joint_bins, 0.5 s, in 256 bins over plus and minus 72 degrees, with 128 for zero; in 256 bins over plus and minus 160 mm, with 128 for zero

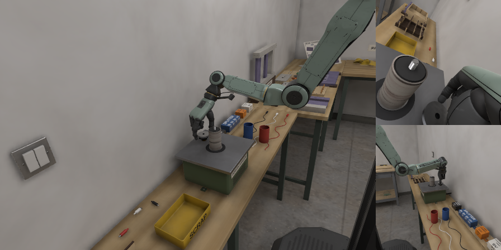R joints -1 18 84 34 -86 -64, 612 131 966, 0 0 -100, 37 93 0, 44, tips 19 13 148, 19 99 150, 8 52 88, -13 48 79. Torso joints 823. Camera 82 964 1507, 53 -72 -44, -83 -55 -9

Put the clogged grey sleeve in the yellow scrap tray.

128 129 136 128 120 133 96 128 128 128 128 128 128 128 128 128 128 128 129 128
